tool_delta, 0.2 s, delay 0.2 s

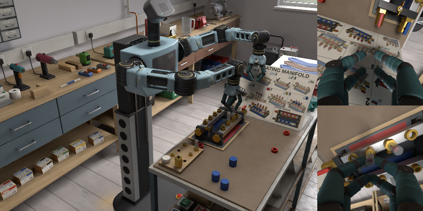R 352 752 1415, 0 100 0, -86 0 -51, 10, tips 19 -13 130, 19 13 130, -19 5 127, -19 -5 127. L 510 658 1580, 0 100 -1, -93 0 37, 15, tips 19 15 131, 19 -16 131, -19 -15 131, -19 16 131. Base. Camera 889, -1 46 89, 100 2 0

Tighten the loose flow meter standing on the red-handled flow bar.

R510483500501500629490t500518492i500473485m500483490r500518490 L500500500t500500500i500500500m500500500r500500500 B500500500
